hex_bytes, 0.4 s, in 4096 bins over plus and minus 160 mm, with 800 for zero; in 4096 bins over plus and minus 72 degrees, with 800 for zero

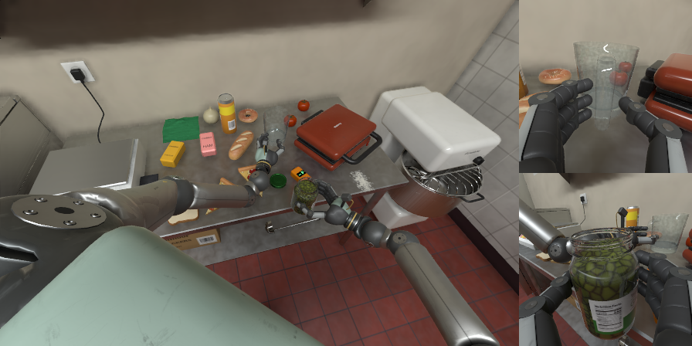R 162 636 413, -78 3 62, 62 0 78, 76, tips 0 -48 145, 23 45 147, 0 46 146, -23 46 146. L 53 657 704, 24 5 97, 97 1 -24, 34, tips 0 27 144, 23 -25 146, 0 -25 146, -23 -25 147. Camera 1523, 0 78 63, 100 0 0

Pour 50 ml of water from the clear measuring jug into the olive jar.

80080080080080080082E8008008008008008008008008008008008007FB7E67DC800800800C7B8007D780580083680180083E8028008457FF
